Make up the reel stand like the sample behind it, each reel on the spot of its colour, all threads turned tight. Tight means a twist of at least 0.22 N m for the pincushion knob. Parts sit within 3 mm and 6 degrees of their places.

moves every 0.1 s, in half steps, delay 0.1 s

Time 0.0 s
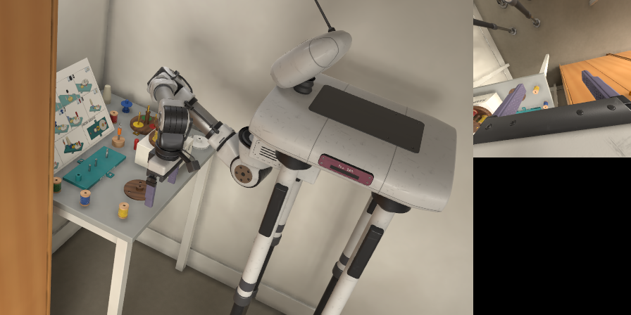C534 R501721513499600499462499407110e489687600

hold
R500494500
R500482500e500482500
R500464500e500464500
R500450500e500450500
R500444500e502448499
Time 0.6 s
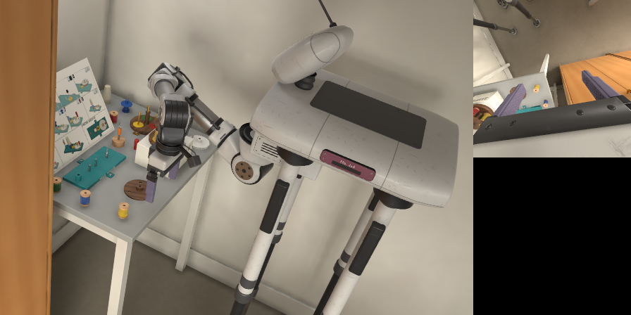C534 R501716513499600499462499407110e489683600

R500446500e502450499
R500454500e500456500
R500462500e498458501
R500472500e498464501
hold
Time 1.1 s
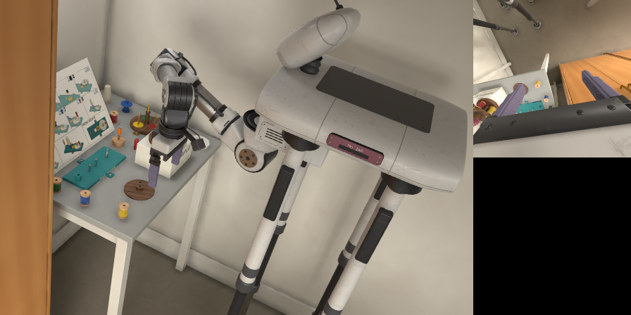C534 R501704513499600499462499407110e489671600

hold
hold
hold
hold
B501499500
B504492500
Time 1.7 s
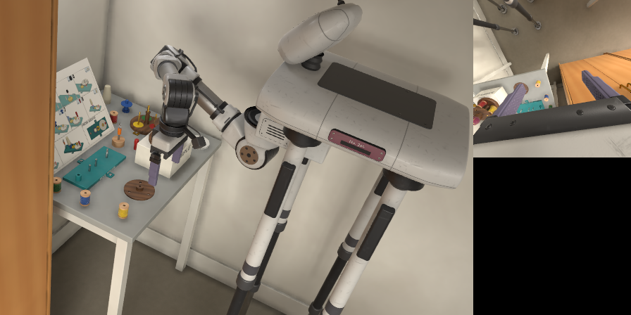C534 R501703513499600499462499407110e489669600

B508483500
B512474500
B514471500
B513474500
B508484500
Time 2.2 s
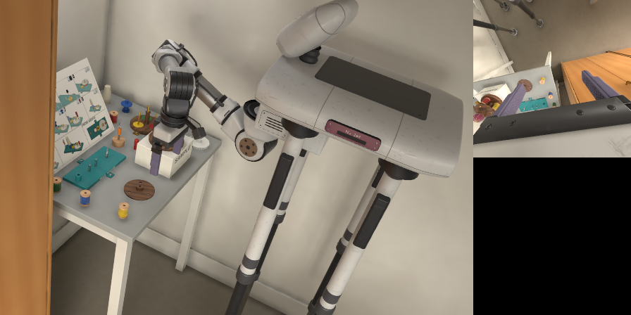C534 R500703525499600499462499407110e488669610

hold
hold
hold
hold
hold
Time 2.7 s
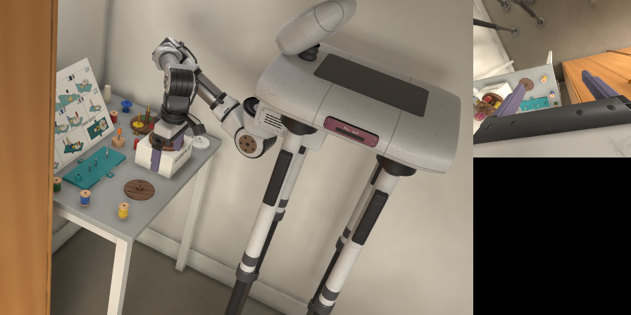C534 R500703527499600500462499407110e488669614

hold
hold
R491518511500508500460
R482538524500516500460
R472562540500526500460
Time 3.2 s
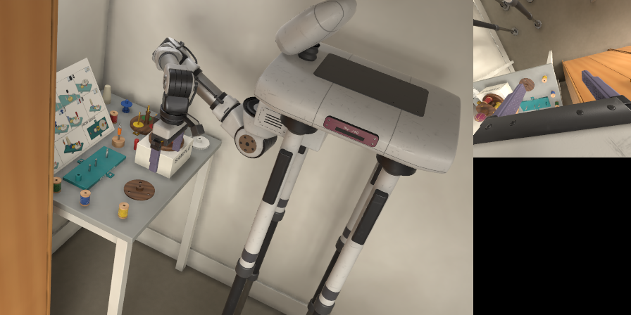C534 R499705529499600500459499409110e488669615

R463576549500532500460
R459584554500536500466
R459586554500538500500
R462586554500538500500
R461584553500536500500
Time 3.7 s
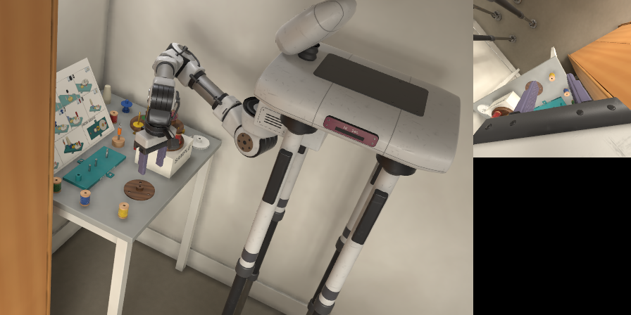C534 R488727542500600500432499427056e494681632

R463578549500534500500
R465572545500530500500
R472558538501524502500
R478550532501520502500
R478558532500524500500
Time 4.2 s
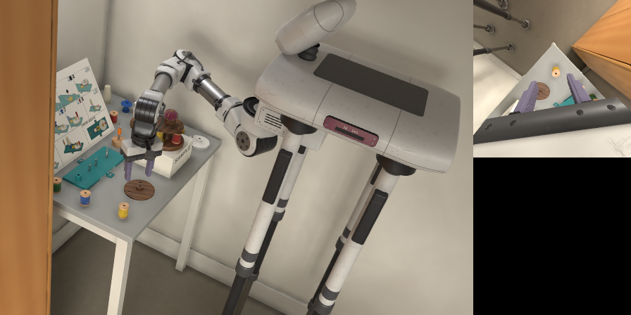C534 R481743552499600500417499444056e499688641

R473578535500530500500
R475590531500534500500
R482592524502532499500
R490574514500524500500
R496552508501512502500
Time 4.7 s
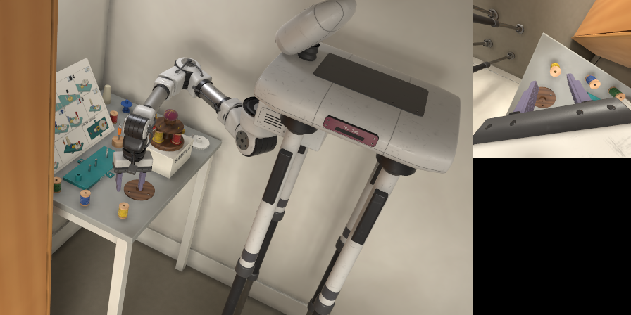C534 R475763559501600500406501467056e502697645

R499524503
R500508500
R499500498500500500500
hold
hold
Re501492502
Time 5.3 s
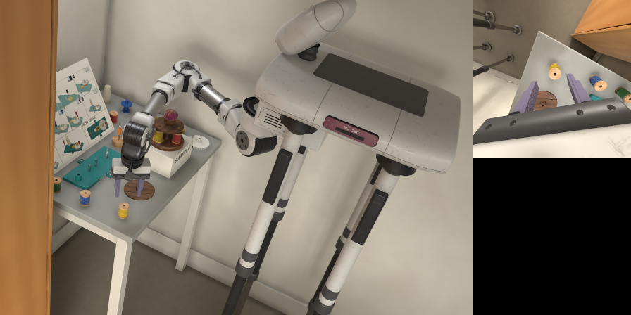C534 R475768560500600500405500470056e502700646

Re499464496
Re499440491
Re499432488
Re501444490
hold
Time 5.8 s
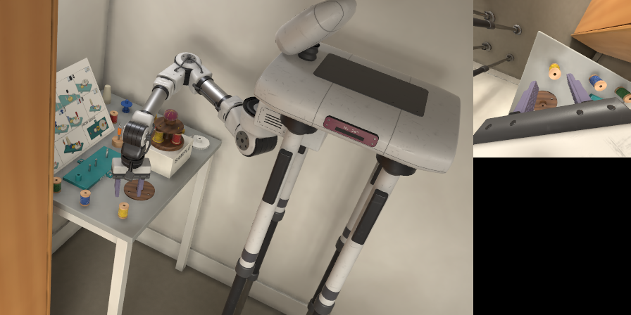C534 R475768560500600500405500470056e502690644

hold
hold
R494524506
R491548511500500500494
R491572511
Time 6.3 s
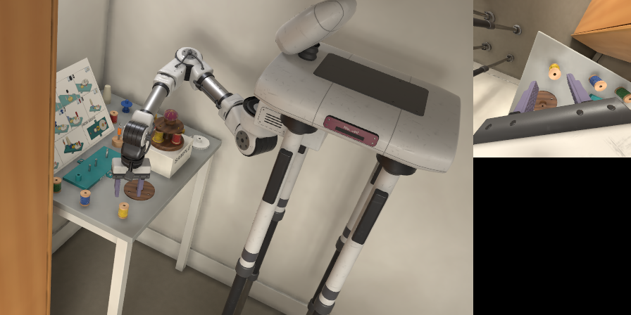C534 R474771561500600500405500470056e501689643

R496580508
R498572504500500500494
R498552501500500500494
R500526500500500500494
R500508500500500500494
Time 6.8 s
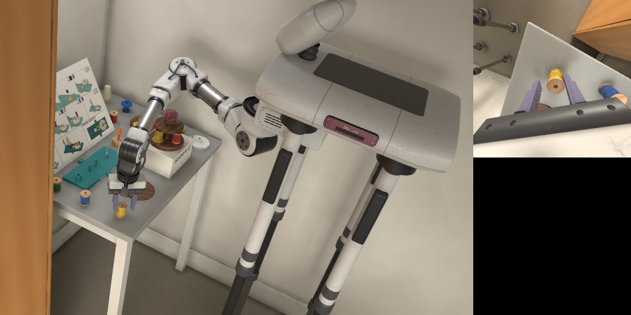C534 R473786562500600500405500470044e499697643

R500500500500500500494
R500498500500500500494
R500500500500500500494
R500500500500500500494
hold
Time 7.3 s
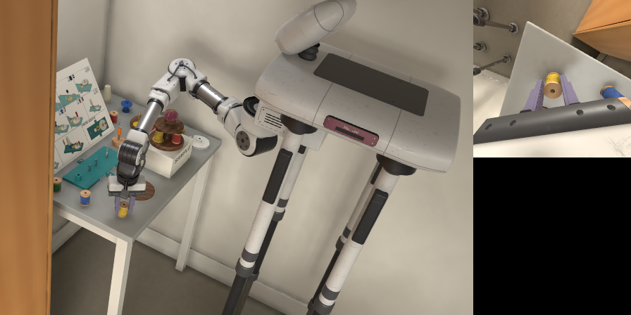C534 R473787562500600500405500470031e499697643

R500486500500500500494
R500462500
R499434503500502500500
R501408504500506500500
R499396520500510500500
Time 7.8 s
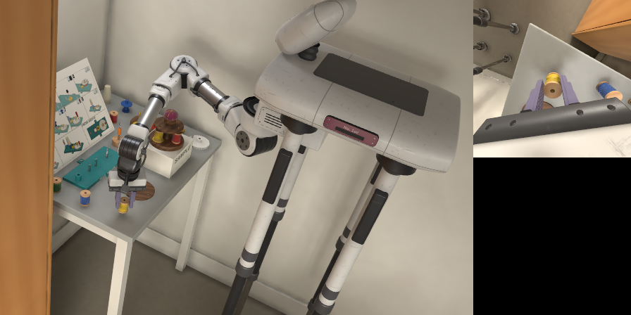C534 R473778562500600500404500471031e502690644

R495398539500514500500
R495418565500516500500
R494440588500518500500
R492466604499518498500
R490484612500518500500
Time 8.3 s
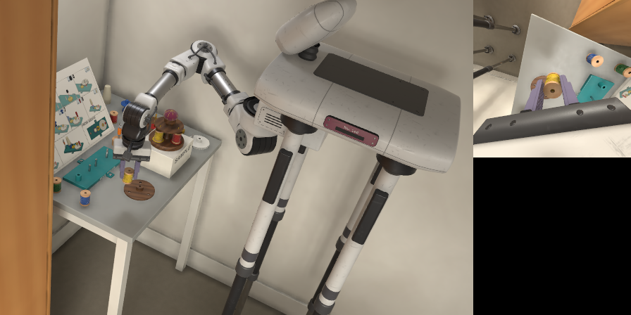C534 R472758574500600500402500482031e515681652

R492496614500518500500
R492500614502518499500
R492502614502518499500
R493502613500518500500
R493500613500518500500
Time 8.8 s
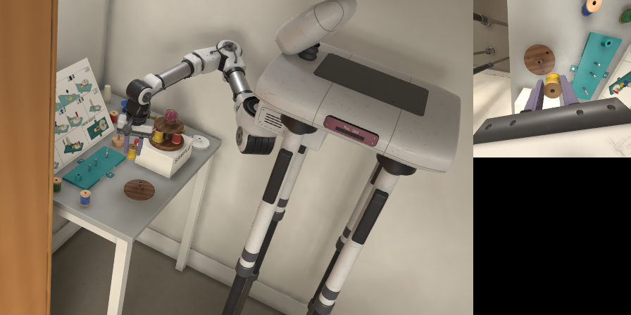C534 R470756602500600500400500498031e536681662

R491500614500518500500
R490500612503518501500
R490502612503518501500
R492500614500518500500
R491500614500518500500
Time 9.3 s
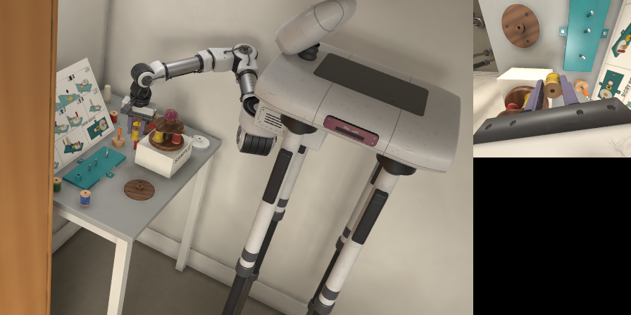C534 R467756634500600500401500515031e551683667

R491500614500518500500
R492502611503516501500
R492500611503516501500
R492500614503518501500
R491500614500518500500
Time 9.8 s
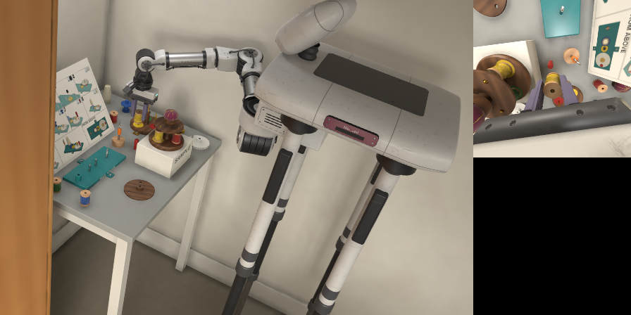C534 R465756662500600500404500530031e555686668

R491502614500518500500
R493508608500518500500
R493520601503516501500
R494532578503514501500
R495540544
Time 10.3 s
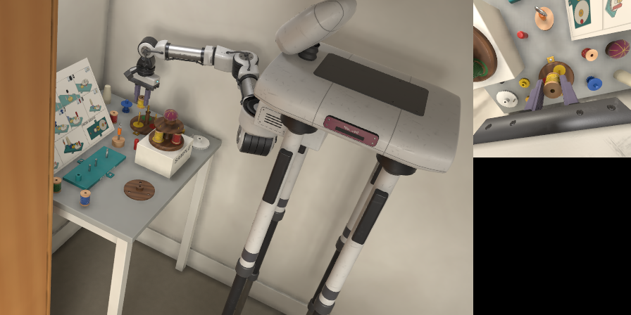C534 R463759690500600500410500544031e550691668

R497532517500504500500
R498518504
hold
hold
hold
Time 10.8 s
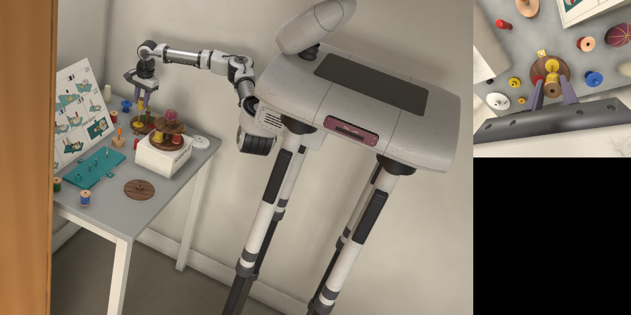C534 R463764694500600500412500547031e549694668

hold
R501508494
R501514490
R500518493
R501514497
R500516500
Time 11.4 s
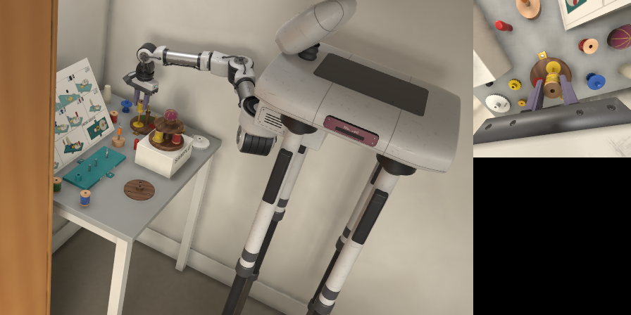C534 R463767692500600500412500547031e549695668

R500516500
R499512498
hold
hold
hold
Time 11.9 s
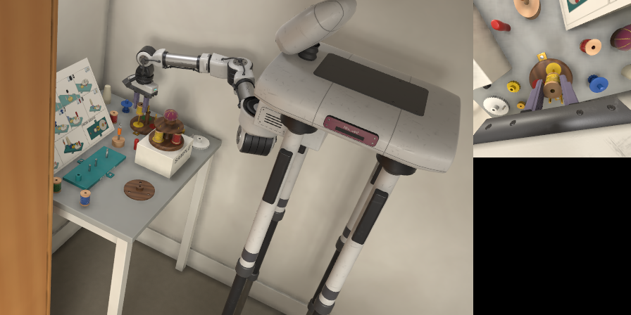C534 R463769692500600500412500547031e549696668

R500522500
R500544500
R500556500
R500552500
R502542499500500500500
R502532499500500500515
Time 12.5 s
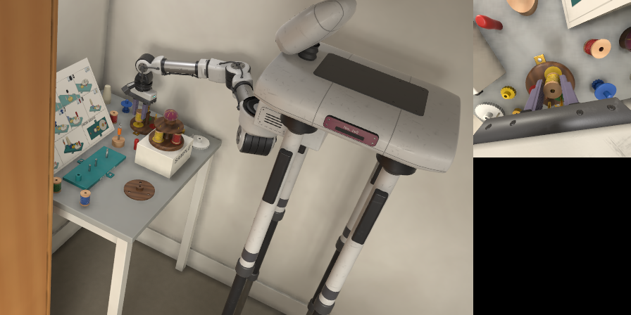C534 R463778692500600500411500547031e548701669

R502520499
R502512499
hold
hold
hold
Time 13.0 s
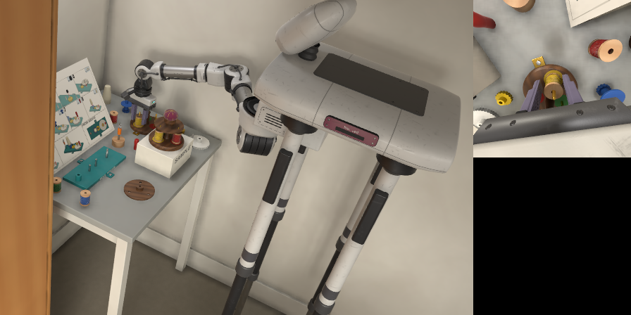C534 R463783692500600500411500546046e548703669

hold
hold
R499472498
R496444493500500500510
R489416476
R481412453
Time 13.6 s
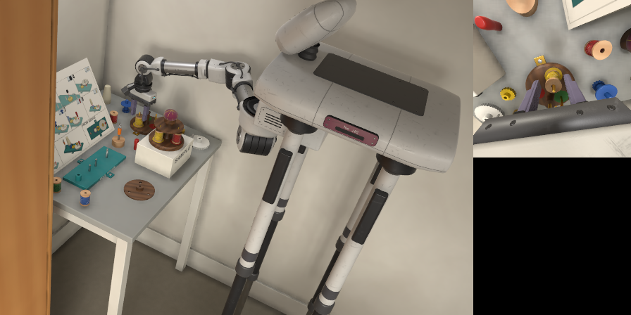C534 R462776691500600500412500547046e548701669

R468426427500498500500
R460450407
R455476396500498500500
R454490391500498500500
R453498390499496498500
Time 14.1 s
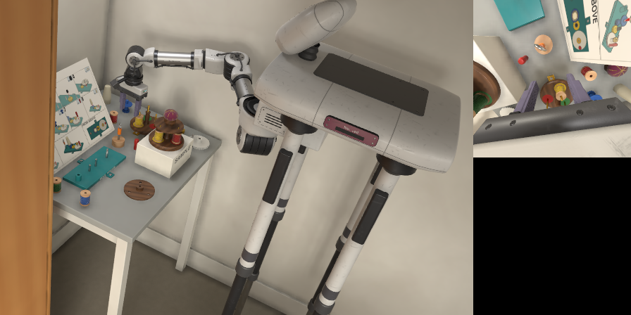C534 R453762667500600501411499545056e542690666

R453500390
R453502390500498500500
R453500390
R453500390498498501500
R453500390498496501500
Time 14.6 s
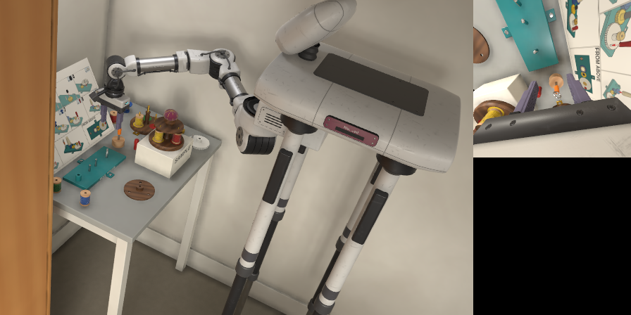C534 R441762639500600500410500543056e527689661

R453500390
R453500390500498500500
R453500390500498500500
R454500391
R454500391500498500500
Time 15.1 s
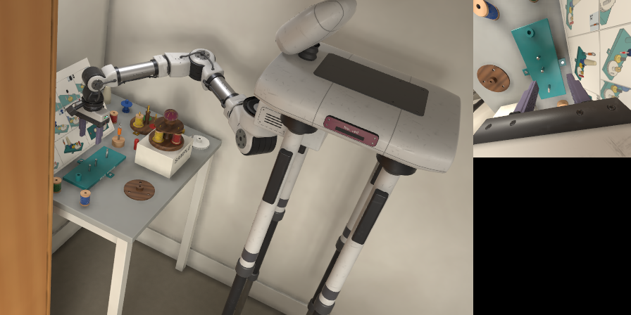C534 R429762611500600500409500541056e509690651

R454502391500498500500
R453506390500496500500
R454512391
R459532402
R466552417501498502500
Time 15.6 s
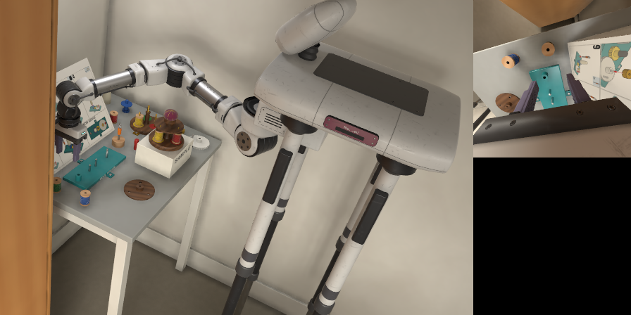C534 R418765584501600500408500539056e492693634

R477560448
R489550476
R498528497498500501500
R500510500
hold
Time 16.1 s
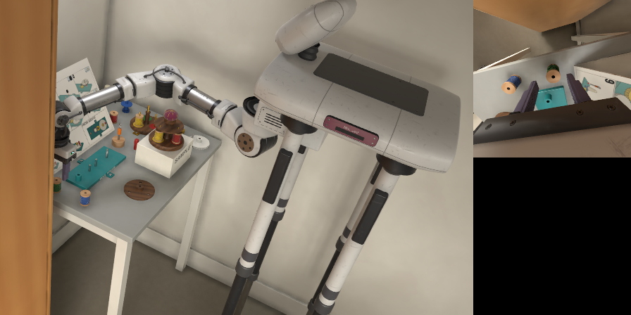C534 R415775577500600500408500539056e487699628

hold
R499514503500500500494
R499530506
R501546504
R501552502
R500546500500500500496
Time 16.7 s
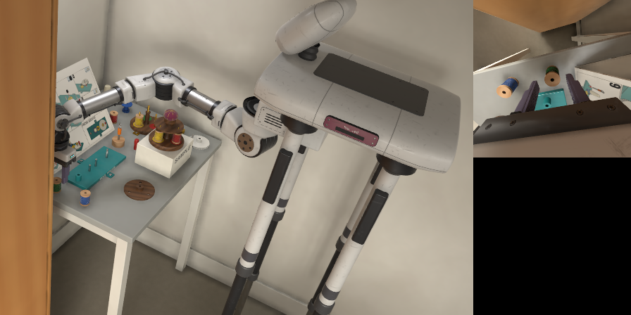C534 R415780578500600500408500539050e487701628

R500530500
R500512500500500500494
hold
R500498500500500500494
hold
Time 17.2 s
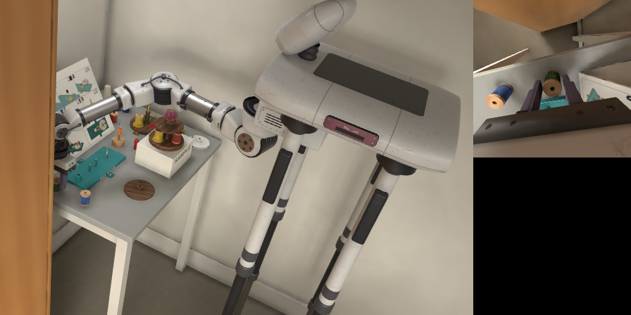C534 R415787578500600500408500539040e487705628

R500500500500500500494
hold
R500500500500500500494
R500486500
R500460500500500500494
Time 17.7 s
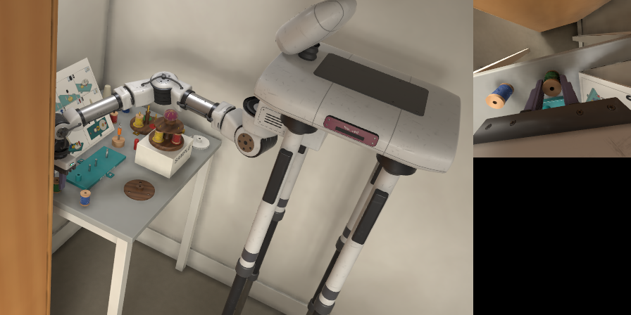C534 R415787578500600500408500539031e487705628

R499428503
R503402508500498500500
R509394525
R520400549500496500500
R531424575
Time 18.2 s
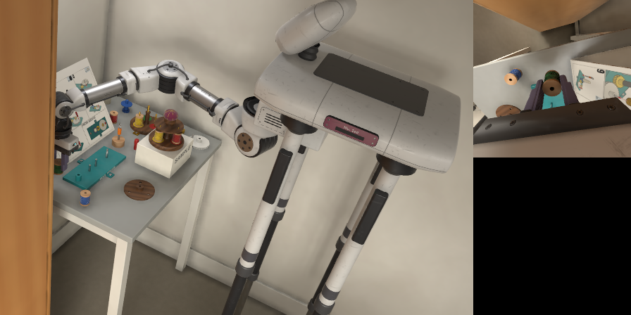C534 R416766581500600500407500538031e489695631

R539450594500496500500
R543476604499496498500
R546492609499496498500
R546500609500496500500
R547500610500496500500
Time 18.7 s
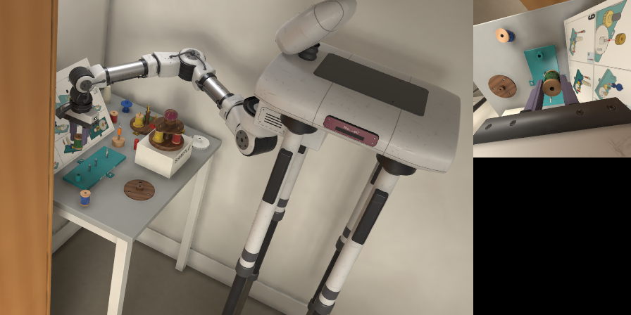C534 R426757606500600500406500534031e504688646

R546500609
R546500609502496499500
R546500609502496499500
R547500610500496500500
R547500610500496500500
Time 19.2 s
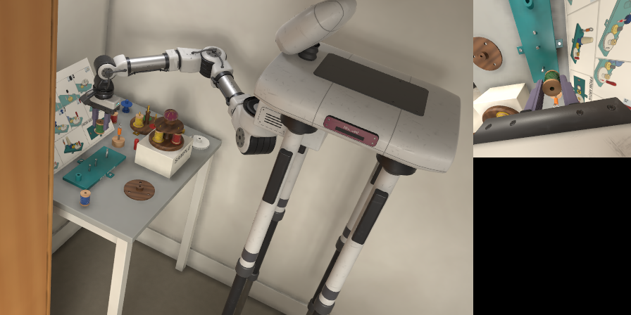C534 R439757636500600500405500531031e526688660

R547500610500496500500
R544500610500496500500
R546500609
R546500609500496500500
R547500610
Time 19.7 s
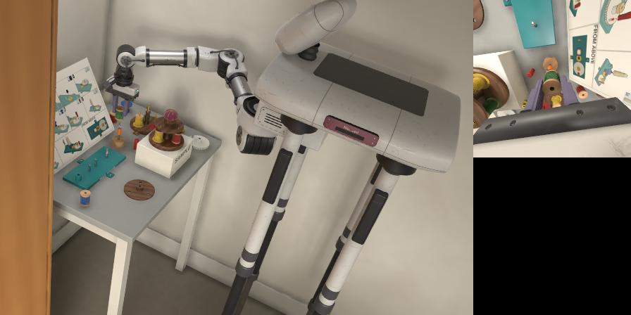C534 R451757664499600500404499528031e541689666

R546500609502496499500
R546502609502496499500
R546500609500496500500
R547500610500496500500
R545506607500496500500
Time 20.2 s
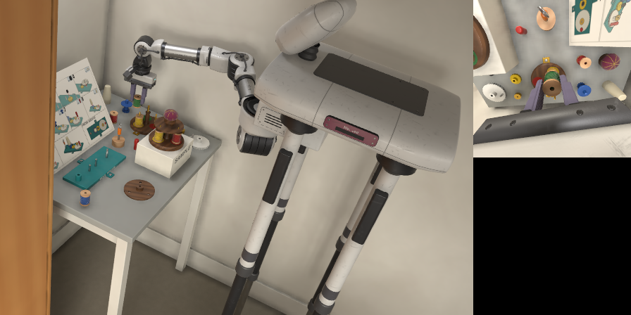C534 R461757689500600500403500525031e548691668

R543520601502496499500
R534532580
R519540547
R508534519
R501518504500498500500
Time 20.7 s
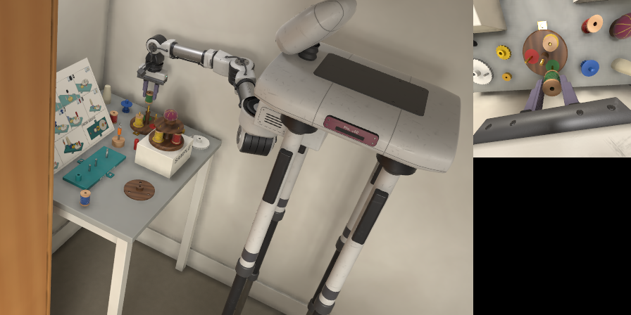C534 R469764709500600500403500522031e550697669

hold
hold
hold
R502504499
R503508501
R503512501
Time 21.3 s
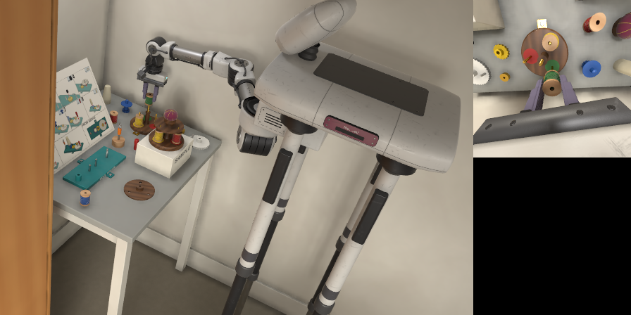C534 R469765709500600500402500522031e550697669

R500512500
R500514500
R500516500
R500512500
hold
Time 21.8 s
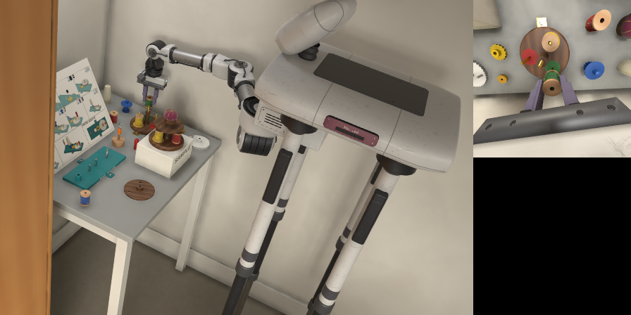C534 R469769709500600500402500522031e550699669

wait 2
R500522500
R500544500
R500558500
R500552500
R500540500
